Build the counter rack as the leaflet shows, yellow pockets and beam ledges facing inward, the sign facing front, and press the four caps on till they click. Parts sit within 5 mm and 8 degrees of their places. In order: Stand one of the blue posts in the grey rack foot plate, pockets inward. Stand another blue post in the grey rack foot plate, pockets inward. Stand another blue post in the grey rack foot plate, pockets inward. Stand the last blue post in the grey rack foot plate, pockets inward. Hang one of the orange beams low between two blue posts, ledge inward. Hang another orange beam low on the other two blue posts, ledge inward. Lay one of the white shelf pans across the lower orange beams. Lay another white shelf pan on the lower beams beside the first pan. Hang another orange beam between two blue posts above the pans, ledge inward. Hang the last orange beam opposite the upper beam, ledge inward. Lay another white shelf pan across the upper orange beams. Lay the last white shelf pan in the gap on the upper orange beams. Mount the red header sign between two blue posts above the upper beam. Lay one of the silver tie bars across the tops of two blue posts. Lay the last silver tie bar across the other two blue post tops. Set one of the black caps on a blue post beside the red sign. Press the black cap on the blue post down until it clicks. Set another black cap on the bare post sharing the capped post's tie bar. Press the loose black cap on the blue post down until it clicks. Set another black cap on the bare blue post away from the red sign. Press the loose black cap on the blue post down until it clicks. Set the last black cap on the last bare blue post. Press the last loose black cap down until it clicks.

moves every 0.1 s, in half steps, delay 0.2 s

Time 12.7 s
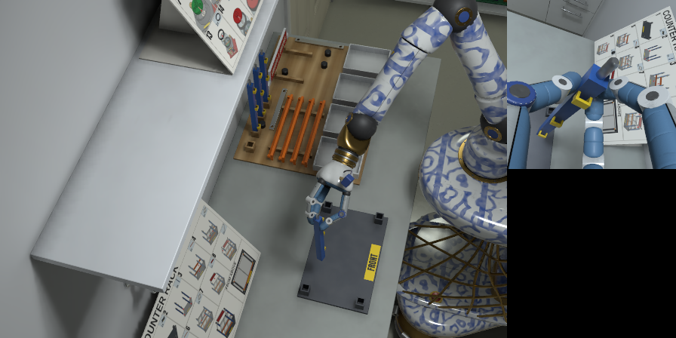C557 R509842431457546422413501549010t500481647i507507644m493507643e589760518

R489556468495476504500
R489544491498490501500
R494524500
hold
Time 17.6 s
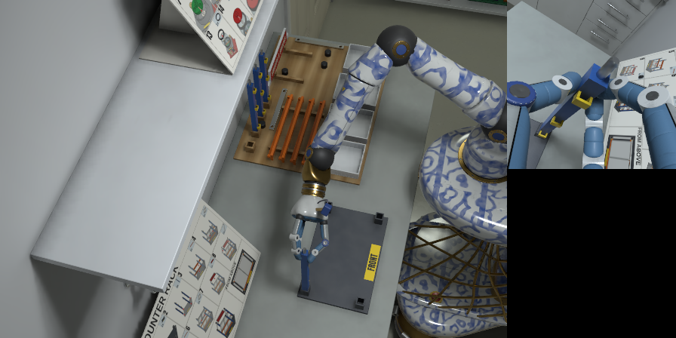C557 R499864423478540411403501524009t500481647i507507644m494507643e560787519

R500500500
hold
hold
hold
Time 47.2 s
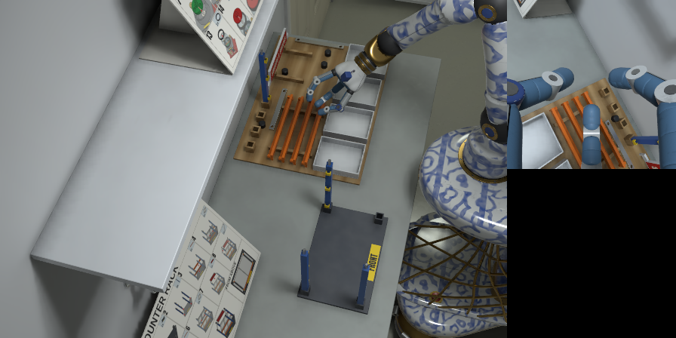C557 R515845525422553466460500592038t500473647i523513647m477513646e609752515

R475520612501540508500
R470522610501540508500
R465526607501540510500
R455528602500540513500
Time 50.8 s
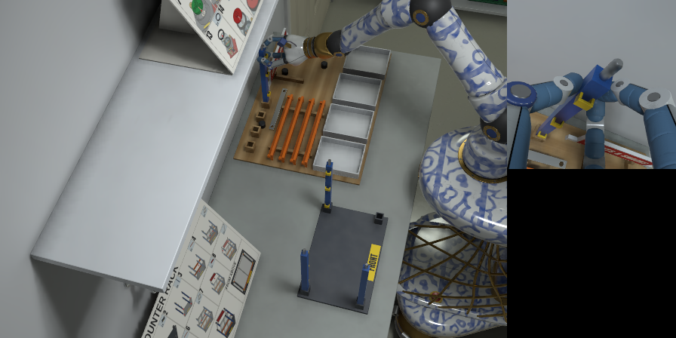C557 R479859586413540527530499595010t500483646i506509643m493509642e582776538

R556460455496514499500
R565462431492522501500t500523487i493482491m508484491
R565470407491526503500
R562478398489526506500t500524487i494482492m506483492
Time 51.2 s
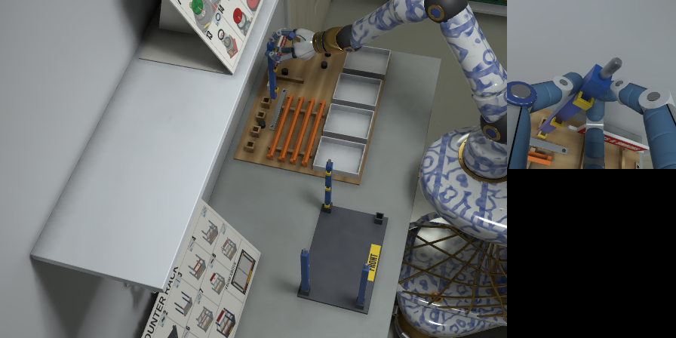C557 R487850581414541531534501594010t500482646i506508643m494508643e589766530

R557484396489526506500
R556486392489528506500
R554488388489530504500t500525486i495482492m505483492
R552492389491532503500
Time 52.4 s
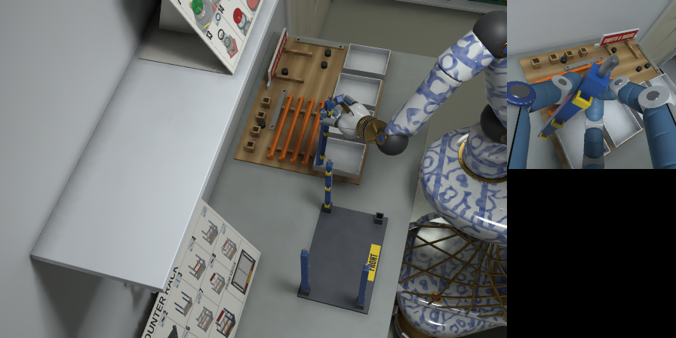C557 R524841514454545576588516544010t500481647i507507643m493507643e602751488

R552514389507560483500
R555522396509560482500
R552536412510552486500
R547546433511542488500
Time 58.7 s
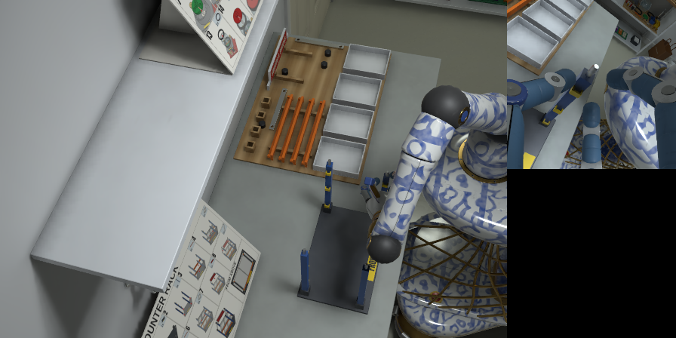C557 R554852465518541589598498481033t500475647i521512646m479512647e576773461

R428452561503434473500t500511496i488493494m513493493
R422466574514434472500t500501500i499500500m501499500
R418480581522434471500t500504498i494497498m506497498
R416494586528436471500t500494503i507504504m492505504
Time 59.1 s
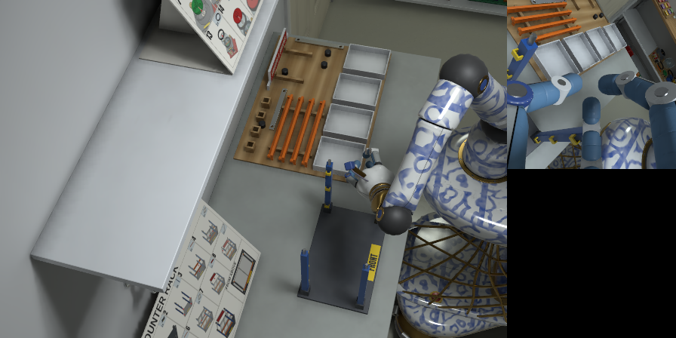C557 R538838475484544588593476529011t500484644i511507642m490506642e585761471

R419508590529438469500t500496502i506503503
R423522590527440467500m493504503
R428536593524440466500
R437548592519438464500
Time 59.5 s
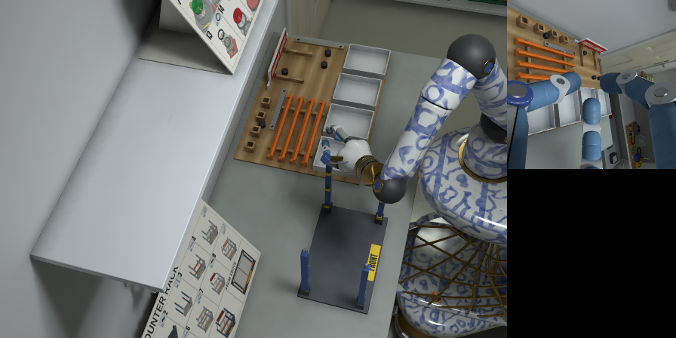C557 R519837494454535581563449558022t500480646i516509646m484509646e590757480

R448560594512440460500
R462568598505442458500
R477574597497442454500
R493578596490446448500
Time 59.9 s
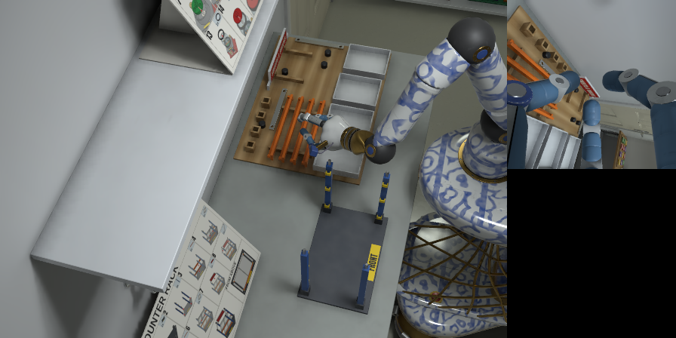C557 R506848513433542561518429569025t500479647i518510646m482510647e591755490

R508580590487450445500
R518580583487452443500
R524580576488454441500
R526578569492454439500
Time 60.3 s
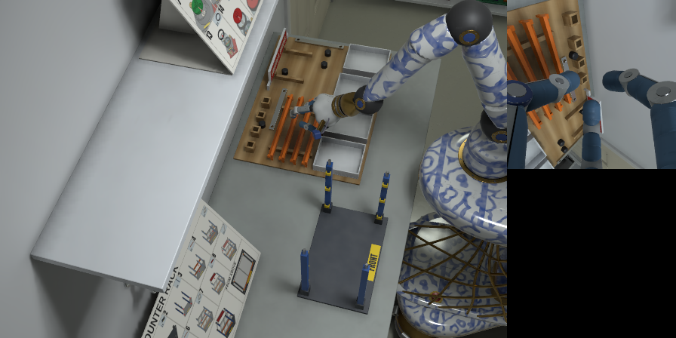C557 R504865531436571531464437569026t500479647i518510646m482510647e593755503

R526578563494454441500
R527578554497456442500
R526578544498458446500
R520578533499462454500
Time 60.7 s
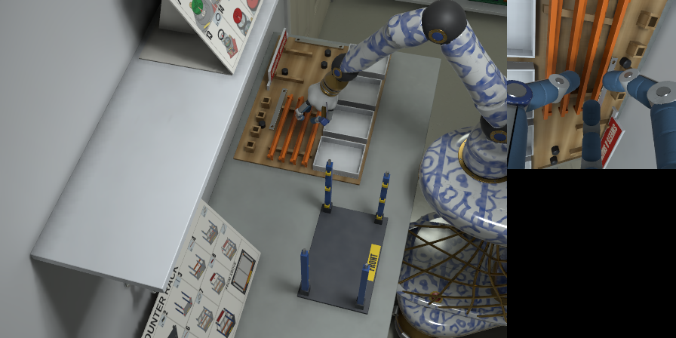C557 R511883545466594509421467551026t500479647i518510646m482510647e582762512

R512572521497472467500
R503562509499486484500
R501542502
hold
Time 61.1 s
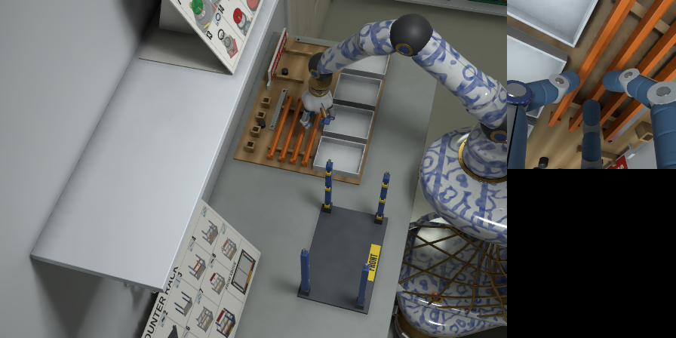C557 R515899551494600502405494530026t500479647i518510646m482510647e567777518

hold
hold
hold
R498510501
R498522501501500502500
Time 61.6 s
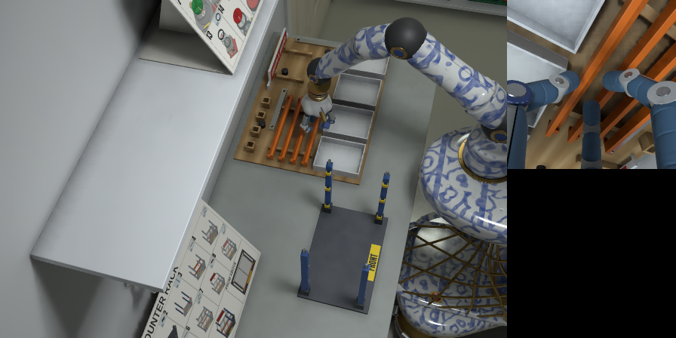C557 R515903551495600502405495529026t500479647i518510646m482510647e565781519

R498526501
R498524501
R498522501
R500522500t500503500i498499500m502499500
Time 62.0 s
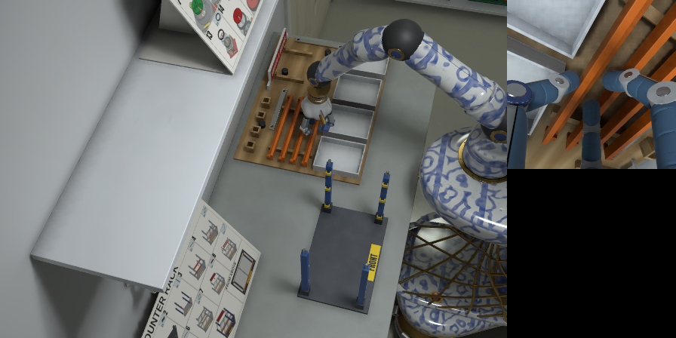C557 R515907551494600502405494529026t500479647i518510646m482510647e563783520

R500514500t500505500i496498500m504498500
Rt500505500m504497500
R502504499t500505500i496498500m504498500
Rt500499500i496498500m504498500
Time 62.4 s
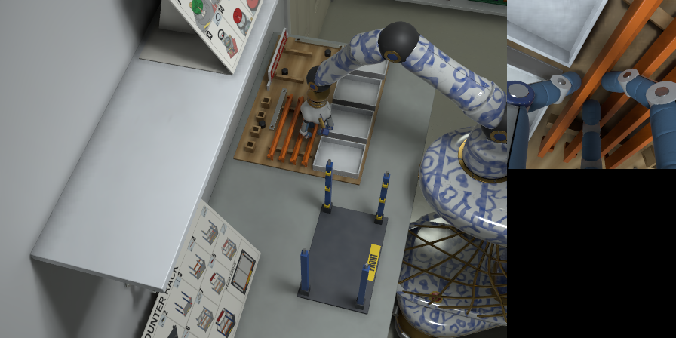C557 R514911551494600502405494529022t500482647i516509646m483510647e562786521

Ri496498500m504498500
Ri496498500m504497500
Ri496498500m504497500
Ri497498500m504498500
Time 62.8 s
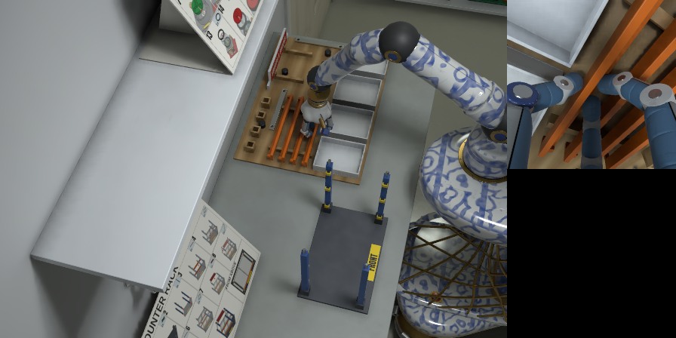C557 R515911551494600502405493529015t500483647i512508646m487508646e562786521

Ri497498500m504498500
Ri497498500m504498500
Rt500501500i497498501m499500501
Ri496498500m499500500
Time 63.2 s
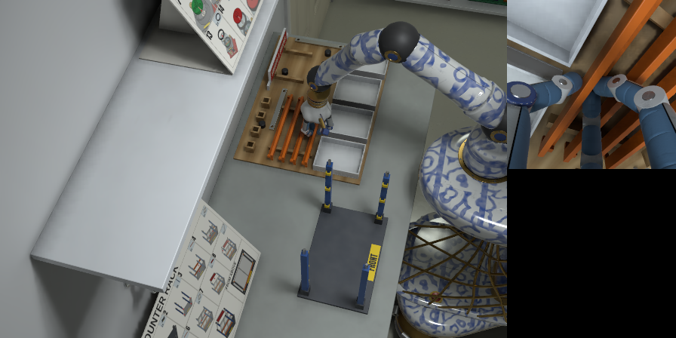C557 R514911552494600503405493529009t500482647i508505646m492505646e562786521

Rt500503499i497498498m503498498
Rt500508496i492494494m511494494
Rt500513494i487491490m518490489
Rt500514493i484490488m518490488
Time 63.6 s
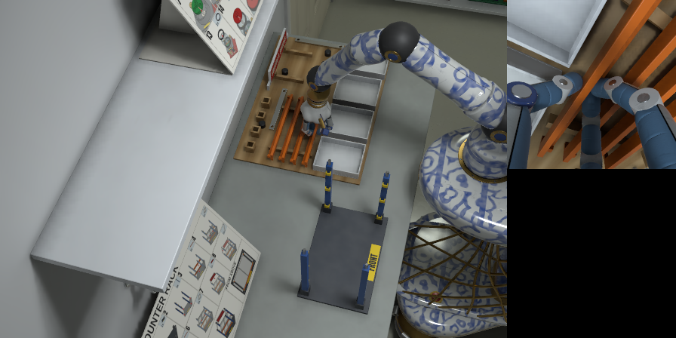C557 R514911551494600502405493529007t500482647i506504647m492504647e562786521

hold
Ri485491489
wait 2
R502482499
R502460499
R504440501
R506426500
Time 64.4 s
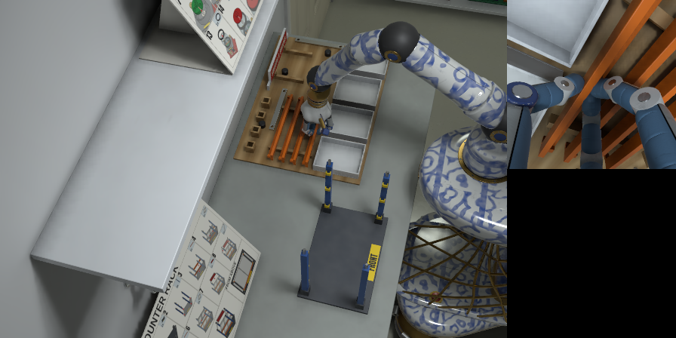C557 R515911551494600502405494529003t500484646i505503645m494503645e562785521

R507406495
R509390489
R507384478e549440458
R505384466
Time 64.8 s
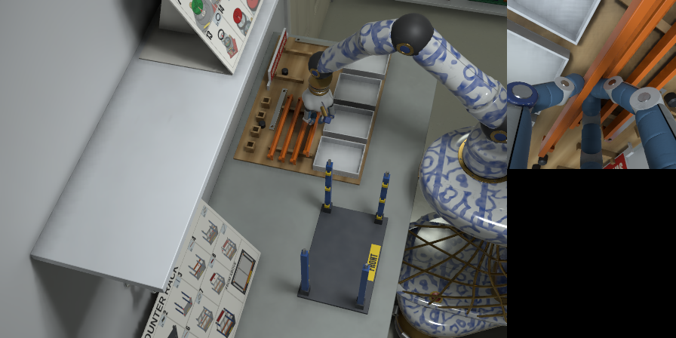C557 R516894551494600502405493529003t500484646i505503645m494503645e569775517

R503388454
R501390447500498500500
R499396435
R500404426
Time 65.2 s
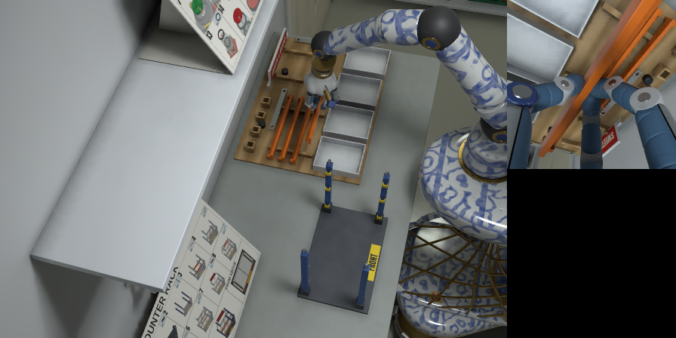C557 R517872546493600503405493529003t500484646i505503645m494503645e580763508

R501412417
R503418410
R504428401
R506438394499498498500
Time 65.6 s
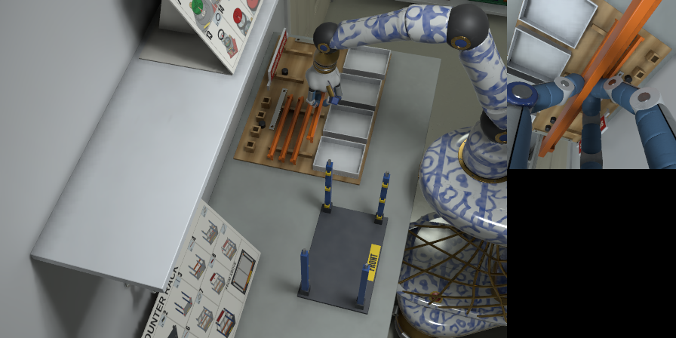C557 R517848529493600503404492528003t500484646i505503645m494503645e592755500

R509446391
R512454388
R518462386
R519470383497500499500
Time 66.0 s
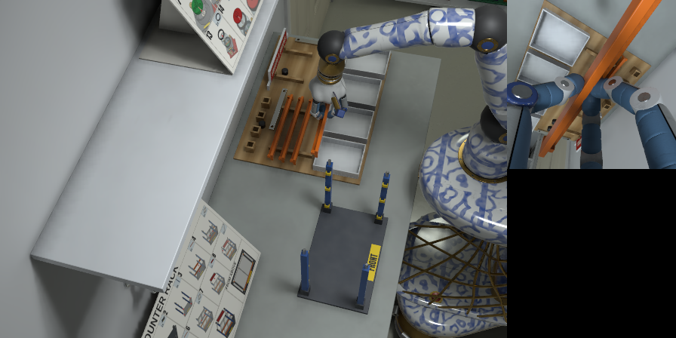C557 R518834507494600503404493528003t500484646i505503645m494503645e601751494

R523480382
R525490383
R531498383
R537506386497498499500
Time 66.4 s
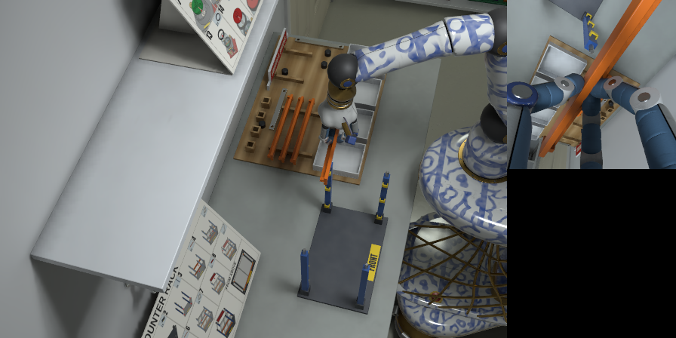C557 R522827482494600503404493528003t500484646i505503645m494503645e606750489

R542516390
R548526394
R554536401
R561544409498498501500
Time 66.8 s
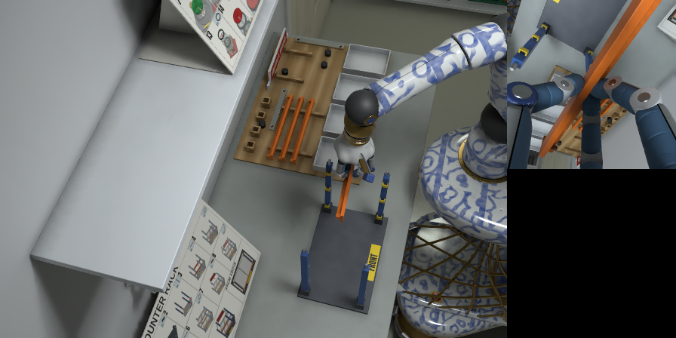C557 R530829457494600503404494527003t500484646i505503645m494503645e608749485

R567558424
R571572442
R570586463
R563594480499498498500
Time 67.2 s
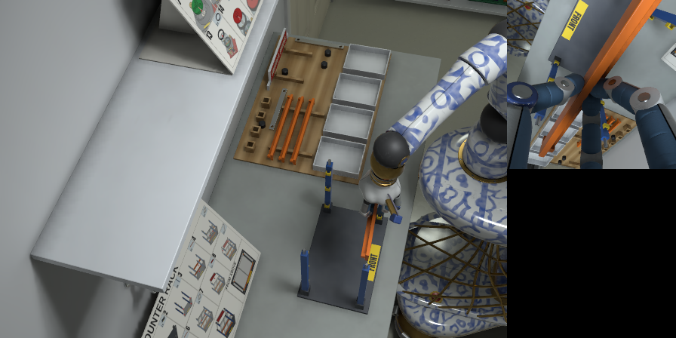C557 R543839437493600503404493526003t500484646i505503645m494503645e609750482

R552604497
R539610508
R524614515
R511614519498498501500
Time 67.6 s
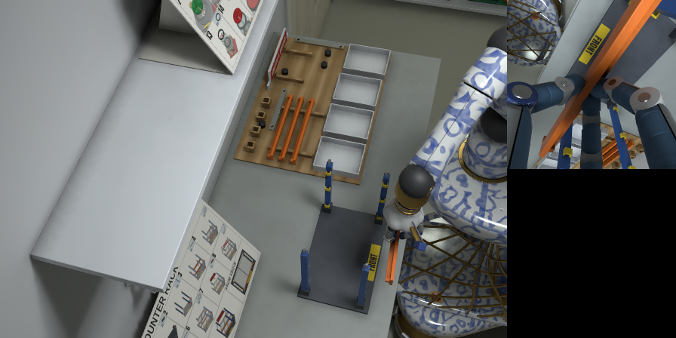C557 R557860432494600503403493525003t500484646i505503645m494503645e608750478

R497612522
R486604522
R481578517500494500500
R481550513500488500500
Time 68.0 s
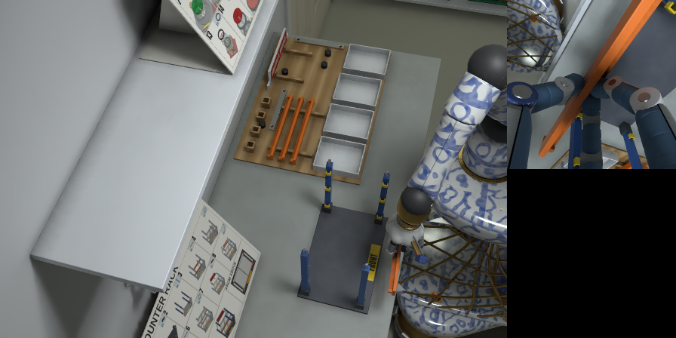C557 R560885436494600502403494525003t500484646i505503645m494503645e597756469

R488524508
hold
hold
hold
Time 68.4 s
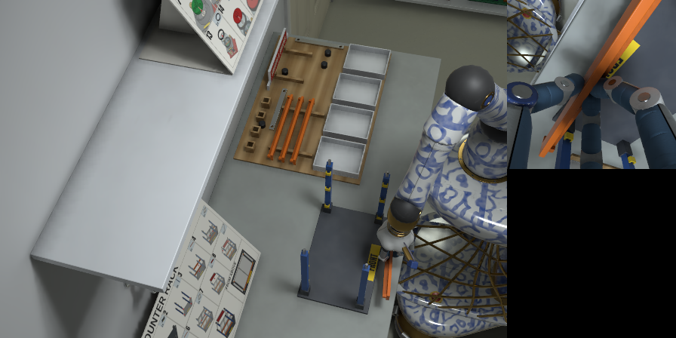C557 R557897439494600502402494519003t500484646i505503645m494503645e587763464

R486500503499500498500
R475502507
R472502510499502498500
R476500510
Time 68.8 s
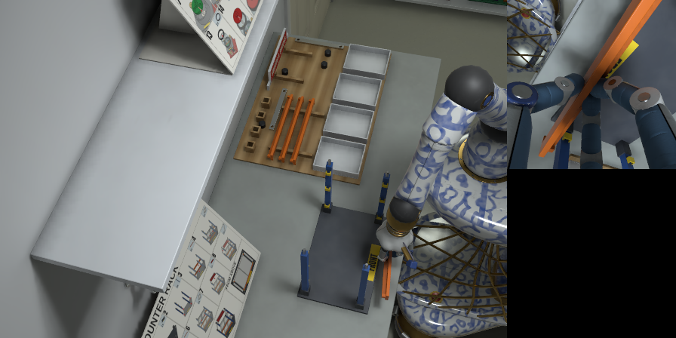C557 R556897439495600502402494519003t500484646i505503645m494503645e587763465

R478500510
R480500509
R486498509
R491498510
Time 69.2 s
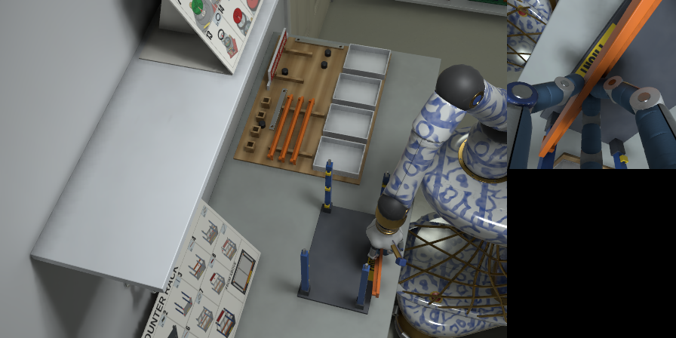C557 R550898441496600502402495520003t500484646i505503645m494503645e583764467

R492498507500504500500
R489500506500508500500
R489500504500510500500
R491500503500510500500
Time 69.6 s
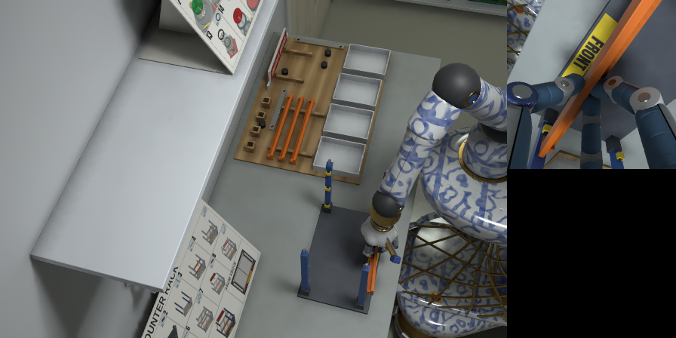C557 R548898442495600502402495520003t500484646i505503645m494503645e582765468

R490500501500510500500
R491500499500508500500
R495500498
hold
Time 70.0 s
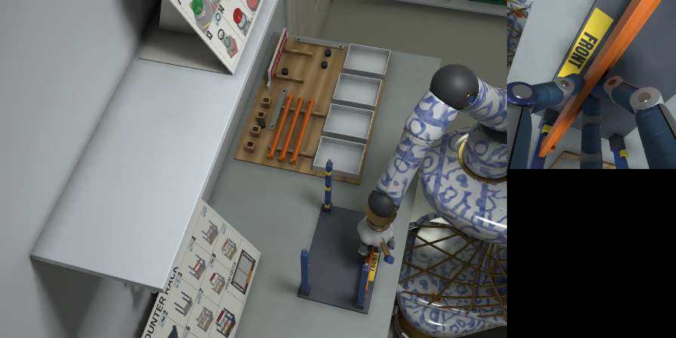C557 R545898443496600502404495528003t500484646i505503645m494503645e581765468

hold
hold
R500502500
R503506501500502500500
R503508501
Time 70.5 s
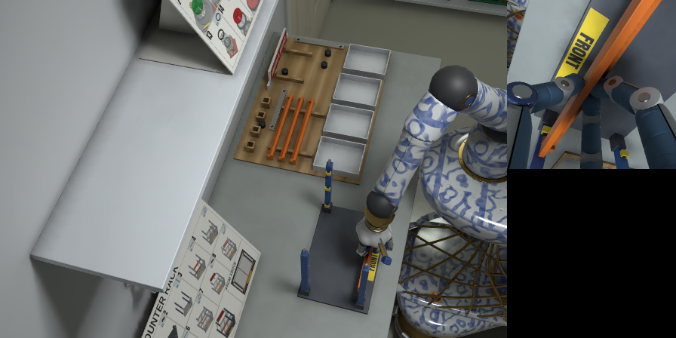C557 R544898443496600502405495530003t500484646i505503645m494503645e580766468

R501508502
R500508500
R500508500
R500508500
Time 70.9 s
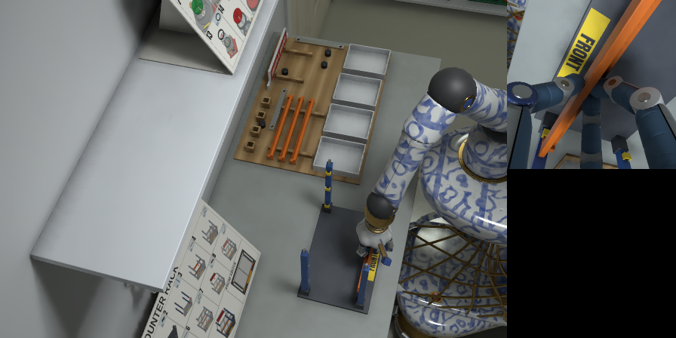C557 R545900443496600502405495531003t500484646i505503645m494503645e580767467

R500508500
R500508500
R500508500
hold
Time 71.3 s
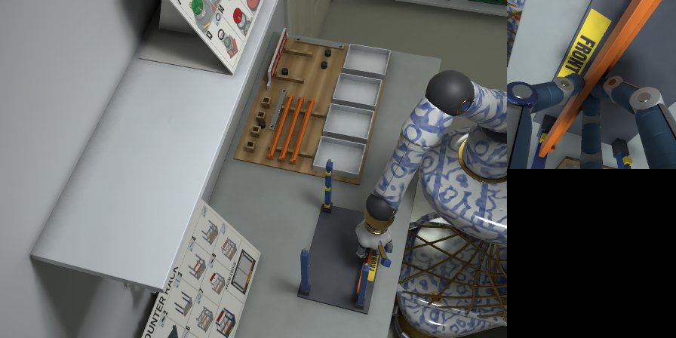C557 R545902443496600502405495531003t500484646i505503645m494503645e579768466

R500498500
hold
hold
R501500502
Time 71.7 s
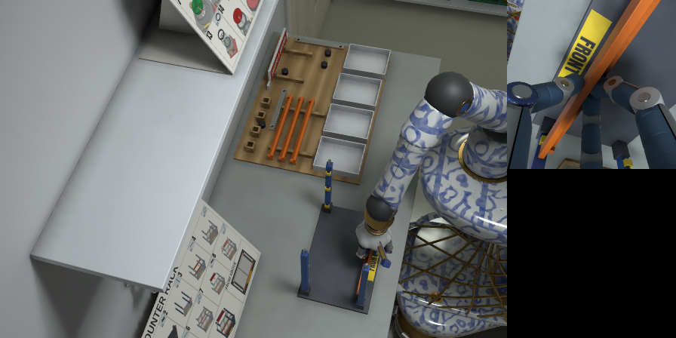C557 R545902443496600502405495531003t500484646i505503645m494503645e578768466

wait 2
Rt500509496i490494493m511494493
Rt500502499i497499499m503498499
Rt500499500i501500500m499500500
Rt500499500i501500500m499501500
Rt500499500i502501500m498501500
Rt500498500m498501500
Rt500493500i508504500m492504500
Ri511506501m488507501
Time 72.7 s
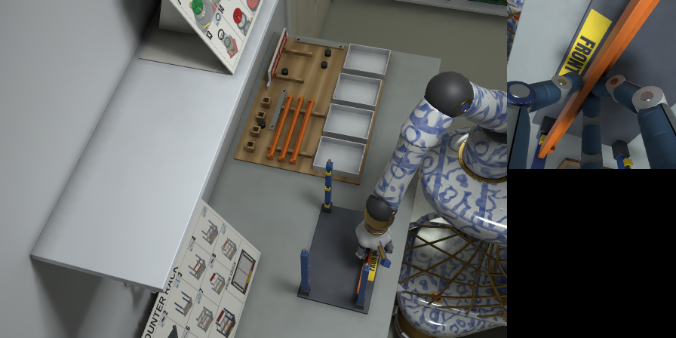C557 R545902443496600502405495531008t500481646i507504646m493504646e578768466

Rt500497500i511507501
Rt500501500
R500494500t500503500i505503501m496502501
R502474499t500503500i502501500
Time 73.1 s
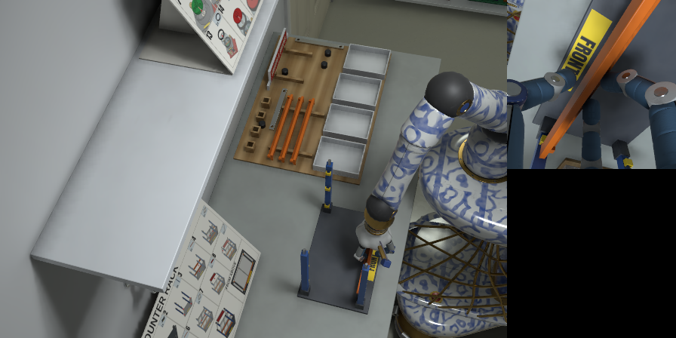C557 R545902443496600502405495531025t500475646i516509646m484509646e578768466

R501454502i499499500m500500501
R498436511m501499500
R492424526
R484414546
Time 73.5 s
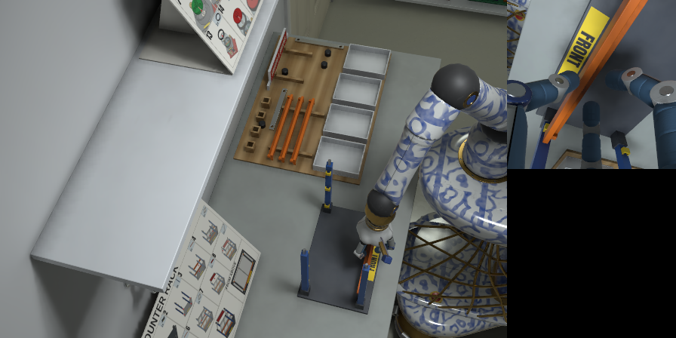C557 R545895443496600502405495531028t500479646i519511646m480511647e581765468

R481408560499500498500
R476408570
R476412576
R473416581501500497500
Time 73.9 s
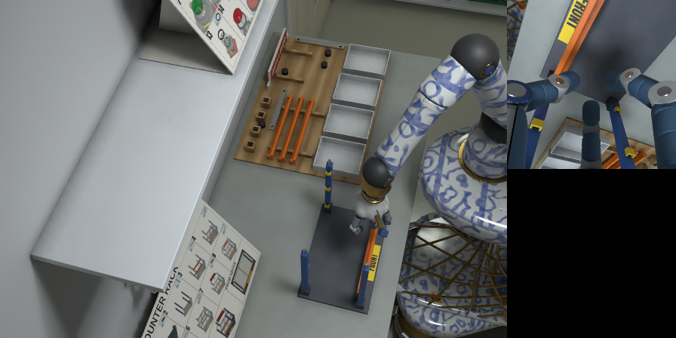C557 R541876454496600501405496531027t500479646i518511646m481511647e591756480

R473420586
R475426591501500497500
R474434596
R474448602501500497500
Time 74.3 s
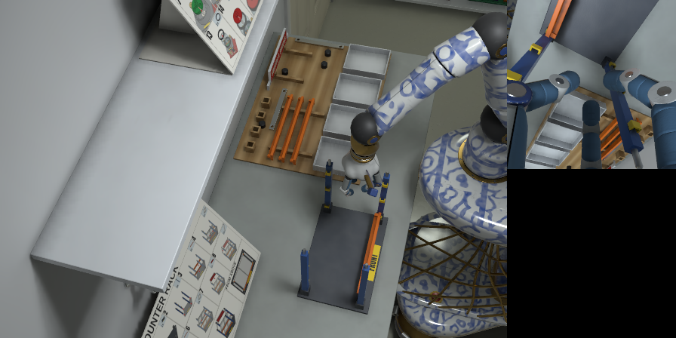C557 R536860469497600501405497531027t500479646i518511646m481510647e602751489

R475466606
R473492611501500497500
R471516612501500497500
R467538605
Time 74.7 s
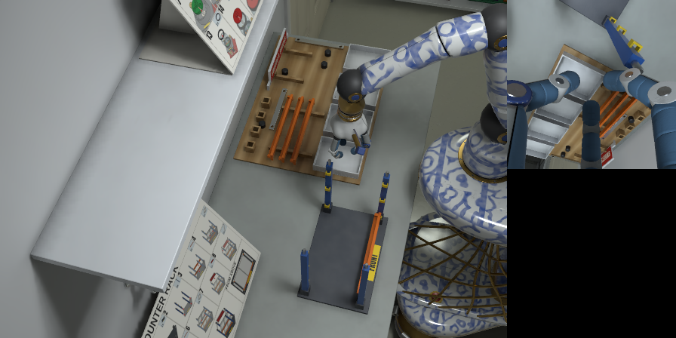C557 R530849494498600500405498530027t500479646i518511646m481510647e605750493

R465552599
R463560595500500500500
R460564592
R459566590502500499500
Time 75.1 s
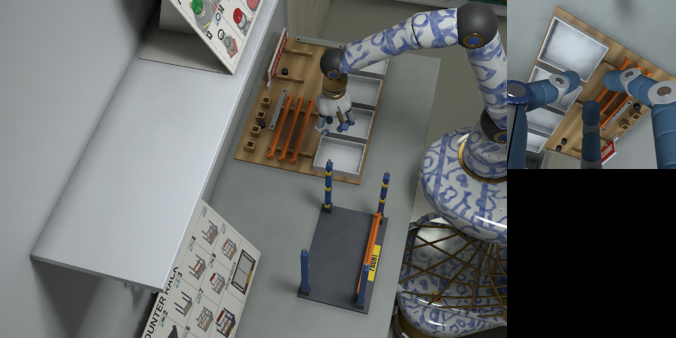C557 R524856514500600500405500530027t500479646i518511646m481510647e594754500

R458568587
R459574582
R460580580
R462584574
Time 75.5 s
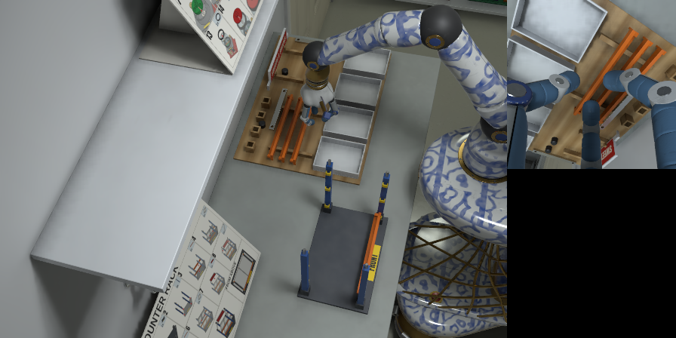C557 R515872536501600500405501530027t500479646i518511646m481510647e580764510

R466586567501500502500
R475586549
R485582529
R493566511
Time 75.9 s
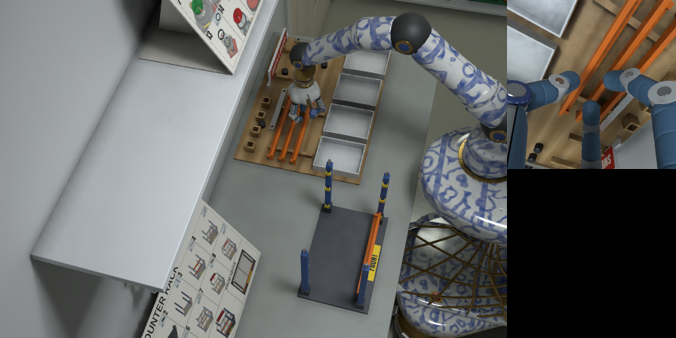C557 R507890551502600499405502530027t500479646i518511646m481510647e567779520

R496548501
R499524498
hold
hold
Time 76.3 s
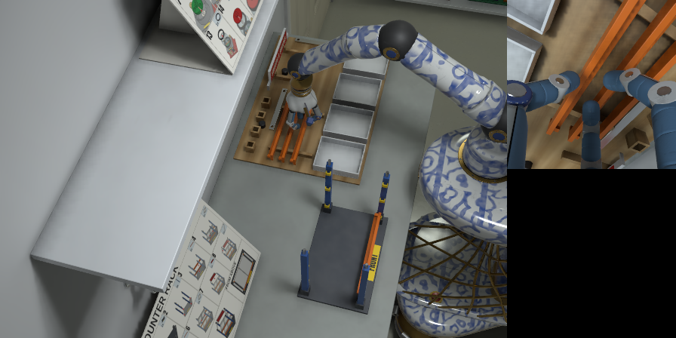C557 R506903554501600500405501530027t500479646i518511646m481510647e562788525

R500500500
R500504500
R502514499500498500500
R503522501
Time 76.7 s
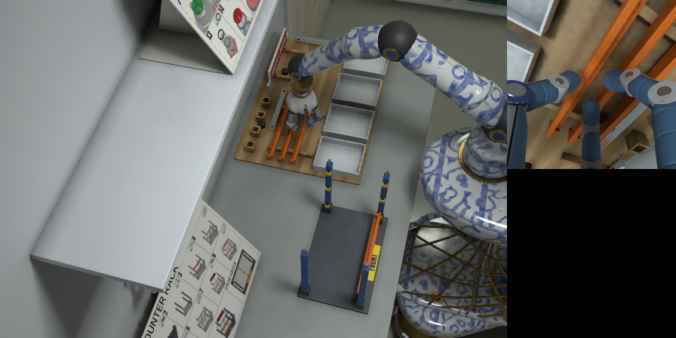C557 R506903554501600500405501530027t500479646i518511646m481510647e562789525

R501524502
R500524500
R500524500
R500520500t500503500i497498500m504498500
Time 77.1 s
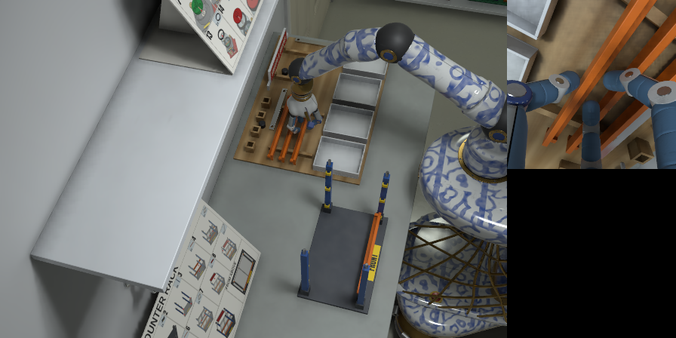C557 R506908554501600500404501529027t500479646i518511646m481510647e561791526

R500512500t500505500i496498500m505497500
R500504500i496498500m505498500
Rt500505500i496498500m505498500
Rt500505500i496498500m505498500
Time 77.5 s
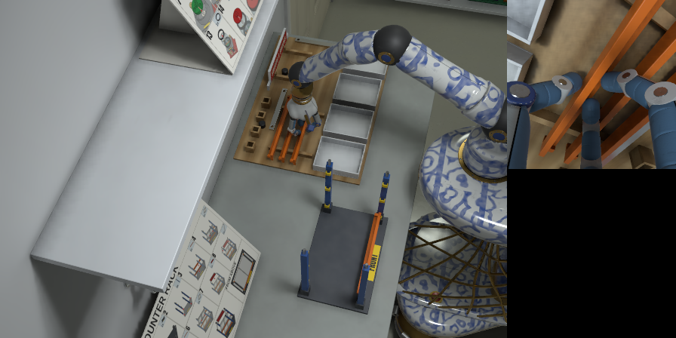C557 R506911554500600500404500529020t500483646i516509646m484508647e559793526

Rt500499500i496498500m504498500
Ri496498500m504498500
Ri496498500m504497500
Ri496498500m499500500
